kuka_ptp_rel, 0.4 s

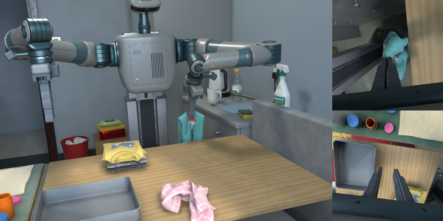R joints 103 47 -96 74 98 -96 -66, 693 -411 262, 0 0 -100, -100 -5 0, 30. L joints 87 40 -95 135 108 -85 5, 320 151 134, -41 -1 -91, 91 3 -41, 4. Torso joints 679. Base. Camera 1679 -246 478, -95 20 -23, 21 98 -5

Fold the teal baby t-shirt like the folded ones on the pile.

L: PTP_REL {A1 -0.15, A2 -0.10, A3 0.03, A4 -1.46, A5 0.51, A6 -0.54, A7 -1.67}
L: GRIP(0.0)
